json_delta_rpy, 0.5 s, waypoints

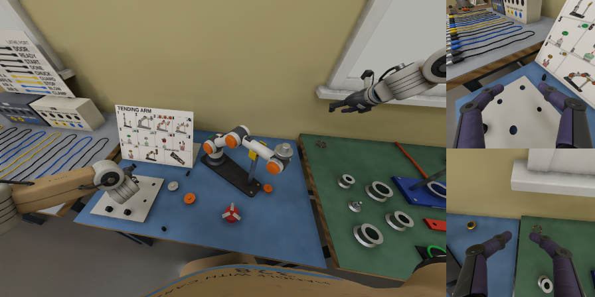R 527 -540 338, 63 -17 -75, -26 -97 0, 29, tips 0 -23 146, 0 23 147. L 518 388 115, 65 56 -52, 64 -77 -2, 59, tips 0 38 146, 0 -38 146. Base. Head -9 47. Camera 98 -14 663, 67 -11 -73, -16 -99 0

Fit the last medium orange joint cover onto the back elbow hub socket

{"right": {"position": {"x": 0.0, "y": -0.5, "z": -0.2}, "thumb": {"thumb_x": 0.0, "thumb_y": 0.0, "thumb_z": -0.3}, "index": {"index_x": 0.0, "index_y": 0.1, "index_z": 0.1}}, "left": {"position": {"x": -47.1, "y": -175.7, "z": -43.6}, "rotation": {"roll": -6.7, "pitch": 8.2, "yaw": -18.7}, "grip": 0.52, "thumb": {"thumb_x": 0.0, "thumb_y": 2.9, "thumb_z": 0.0}, "index": {"index_x": 0.0, "index_y": -2.8, "index_z": 0.0}}}
